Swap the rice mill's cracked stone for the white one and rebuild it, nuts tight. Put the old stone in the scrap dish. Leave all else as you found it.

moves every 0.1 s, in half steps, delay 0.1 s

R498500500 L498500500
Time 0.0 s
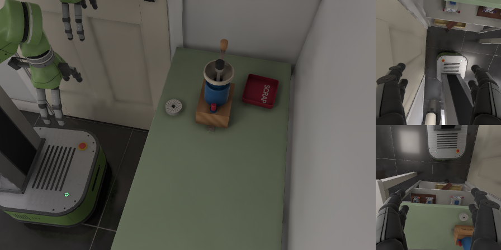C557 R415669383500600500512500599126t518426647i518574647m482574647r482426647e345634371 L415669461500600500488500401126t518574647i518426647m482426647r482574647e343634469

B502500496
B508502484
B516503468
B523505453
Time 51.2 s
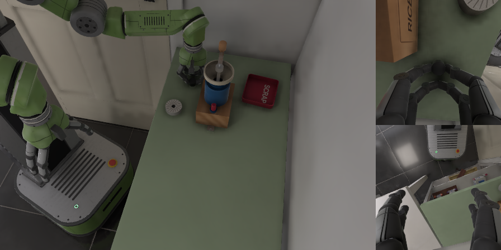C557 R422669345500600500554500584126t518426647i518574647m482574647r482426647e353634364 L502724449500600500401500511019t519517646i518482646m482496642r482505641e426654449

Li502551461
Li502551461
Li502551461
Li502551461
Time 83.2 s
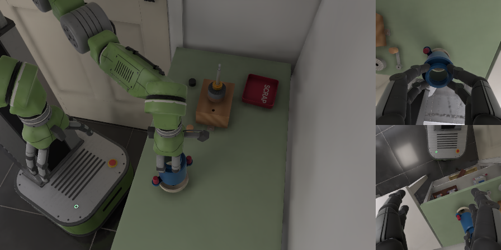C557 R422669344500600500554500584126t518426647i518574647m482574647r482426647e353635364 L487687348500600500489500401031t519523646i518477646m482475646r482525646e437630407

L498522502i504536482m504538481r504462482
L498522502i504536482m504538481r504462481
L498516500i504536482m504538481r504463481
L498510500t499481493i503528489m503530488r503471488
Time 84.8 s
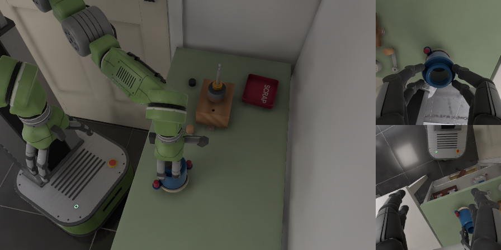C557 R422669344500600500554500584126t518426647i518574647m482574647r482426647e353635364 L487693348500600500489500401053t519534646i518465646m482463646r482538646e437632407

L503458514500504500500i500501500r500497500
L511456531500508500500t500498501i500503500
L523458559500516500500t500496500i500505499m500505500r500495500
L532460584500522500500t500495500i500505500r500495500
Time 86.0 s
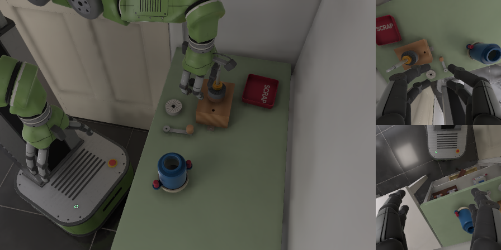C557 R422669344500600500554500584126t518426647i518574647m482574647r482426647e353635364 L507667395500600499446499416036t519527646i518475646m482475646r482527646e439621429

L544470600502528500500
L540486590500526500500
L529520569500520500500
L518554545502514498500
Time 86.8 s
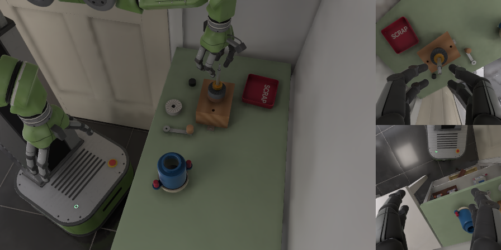C557 R423669345500600500554500584126t518426647i518574647m482574647r482426647e353635364 L518679420500600500427500431040t519528646i518472646m482472646r482528646e443623438

L496552500
L498538500
L498518500
hold
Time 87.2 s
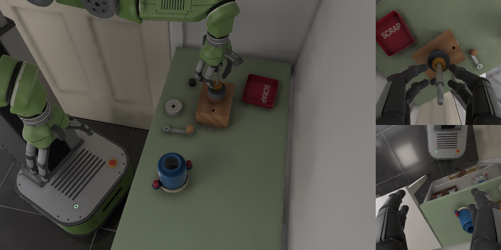C557 R423669345500600500554500584126t518426647i518574647m482574647r482426647e353635364 L518690420499600500427499431040t519528646i518472646m482472646r482528646e443629438

L498498500
hold
hold
hold
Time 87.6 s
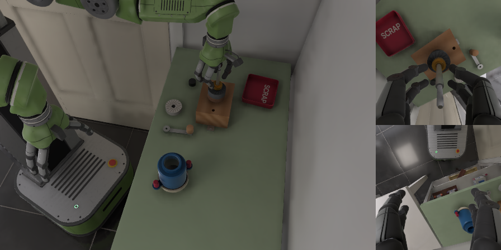C557 R422669345500600500554500584126t518426647i518574647m482574647r482426647e353635364 L518690420500600500427500431040t519528646i518472646m482472646r482528646e443629438

hold
hold
hold
hold
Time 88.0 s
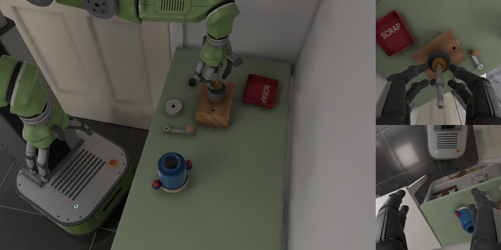C557 R423669345500600500554500584126t518426647i518574647m482574647r482426647e353635364 L518690420500600500427500431040t519528646i518472646m482472646r482528646e443629438

L496506500
L496512500
L496516500
L498514498t500498500i500502500m500502500r500498500
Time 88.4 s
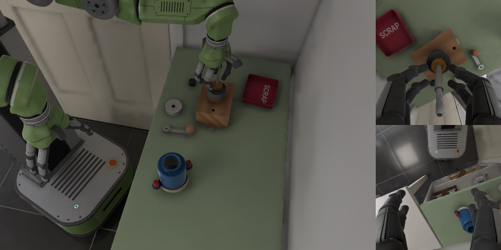C557 R422669345500600500554500584126t518426647i518574647m482574647r482426647e353635364 L518692420500600500427500431040t519528646i518472646m482472646r482528646e443630438

Lt500492500i500508500m500508500r500492500
L498500500500498498500t500489500i500511500m500511500r500489500
L496498500500496498500t500489500i500511500m500511500r500489500
Lt500501500i500499500m500511500r500489500
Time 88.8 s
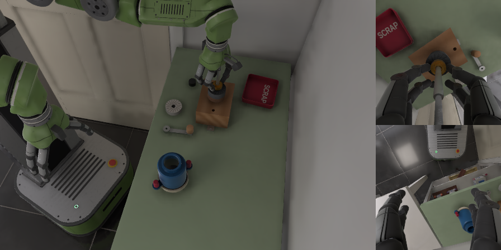C557 R423669345500600500554500584126t518426647i518574647m482574647r482426647e353635364 L518694419500600500428500431028t519521647i518478647m482480646r482520646e442631438

L498500502500498500500t500486494i500522491m500518492r500482492
Lt500471485i500542476m500534478r500466478
Lt500461476i500552462m500540466r500460466
Li500551464m500534473r500466473
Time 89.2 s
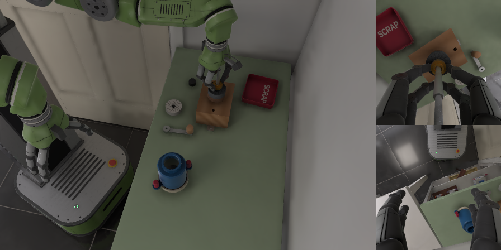C557 R423669345500600500554500584126t518426647i518574647m482574647r482426647e353635364 L518694419500600499429500430024t519520646i518480646m482495641r482505641e442631438

L498498500500496500500t499460476i500552463m500535474r500465474
L496498498500476500500t499461476
L492496494500448500500
L492496490500418500500
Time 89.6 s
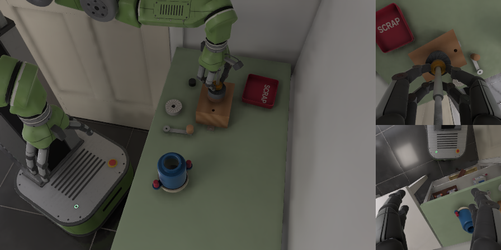C557 R422669344500600500554500584126t518426647i518574647m482574647r482426647e353635364 L517694419500600500438500421023t518519646i518480646m482496641r482505641e442631438

L493498486500394500500
L495496484500384500500
L499496484500382500500
L503498484500380500500
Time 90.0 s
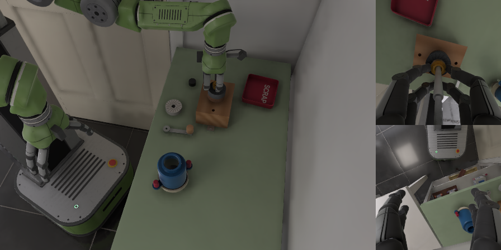C557 R422669344500600500554500584126t518426647i518574647m482574647r482426647e353635364 L516694415500600500511500401023t518519646i518480646m482496641r482505641e442634437

L505498484500380500500
L509498488500382500500
L510496490500382500500
L512498495500382500500
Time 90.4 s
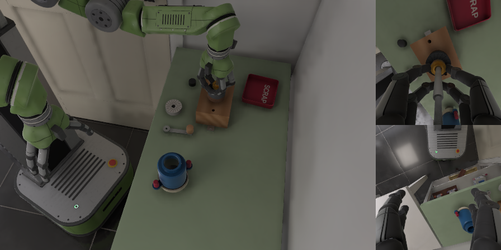C557 R423669344500600500554500584126t518426647i518574647m482574647r482426647e353635364 L519694412500600500584500445023t518519646i518480646m482496641r482505641e444637435

L514498497500380500500
L514496501500380500500
L514498505500380500500
L512498509500380500500
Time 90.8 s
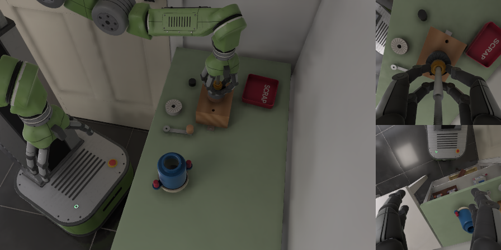C557 R423669345500600500554500584126t518426647i518574647m482574647r482426647e353635364 L522694412500600500595500530023t518519646i518480646m482496641r482505641e448639434

L509496512500380500500
L507496514500382500500e510498504
L503498516500382500500e506498504
L499498518500382500500
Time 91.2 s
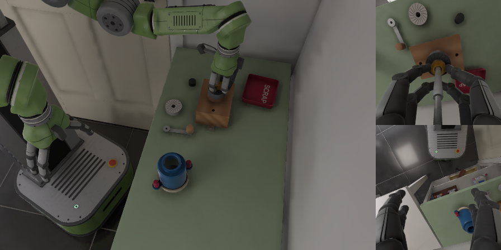C557 R423669345500600500554500584126t518426647i518574647m482574647r482426647e353635364 L525694415500600500537500593023t518519646i518480646m482496641r482505641e451640435

L497496518500380500500
L493498518500380500500
L489496516500382500500
L485496513500382500500t501461476i499552462m500535472r500465472
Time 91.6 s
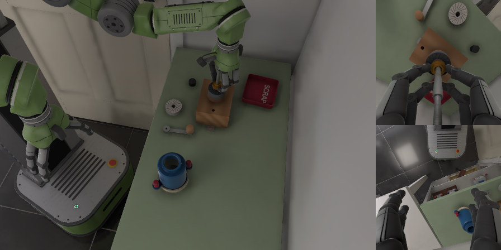C557 R423669345500600500554500584126t518426647i518574647m482574647r482426647e353635364 L525694418500600500451500587023t518519646i518480646m482496641r482505641e451643436

L483498511500380500500i499552462
L482498507500380500500i499552462
L480496503500386500500i499552462
L484496501500406500500i499552462
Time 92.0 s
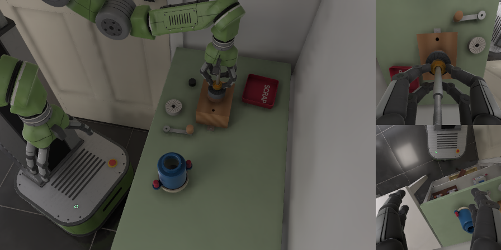C557 R422669345500600500554500584126t518426647i518574647m482574647r482426647e353635364 L521694421500600500402500518023t519519646i518480646m482496641r482505641e448647438

L488498499500432500500t500469484i499543475m500528481r500472481
L492498500500464500500t500489496i499517495m500511495r500489495
L498498500500494500500t500501500i500500501m500500501r500500501
L502498500500526500500t500501500i500499500m500499500r500501500
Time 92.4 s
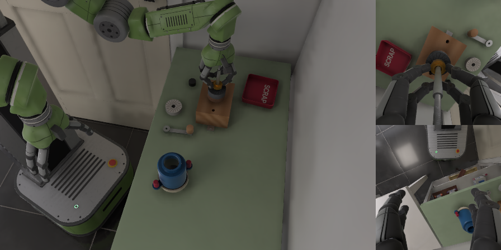C557 R422669345500600500554500584126t518426647i518574647m482574647r482426647e353635364 L520693421500600500403500477025t519520646i518479647m482495642r482506642e446649438

L506498500500552500500t500501499i500499499m500499499r500501499
L510498500500582500500t500501500i500499499m500499499r500501499
L514498497500608500500t500505500i500496500m500493501r500507501
L514498493500618500500t499507500i500495500m500486503r500513503
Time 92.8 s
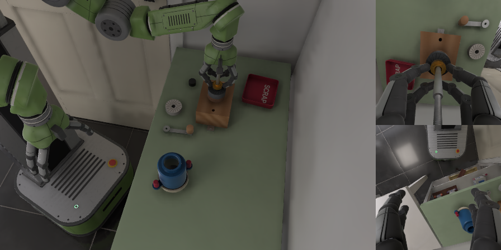C557 R423669345500600500554500584126t518426647i518574647m482574647r482426647e353635364 L522693420500600500403500524030t519522646i518476646m482492642r482508642e448648438

L513498489500618500500t499505500i500496500m500485503r500514503
L511498486500620500500t499500500i500499500m500488503r500511503
L507498484498620500500i500502500r500507502
L503498484500620500500i500502500m500496501
